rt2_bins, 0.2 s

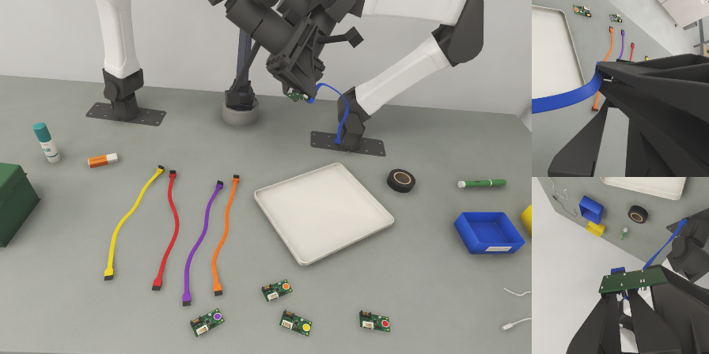R 232 156 239, -3 84 -55, -71 -40 -58, 13. L 213 127 224, 74 -34 -57, 4 -83 55, 24. Camera 793 104 570, -70 -1 -71, -10 99 9

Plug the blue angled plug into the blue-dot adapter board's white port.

0 128 128 128 128 127 129 228 128 128 128 128 128 128 190
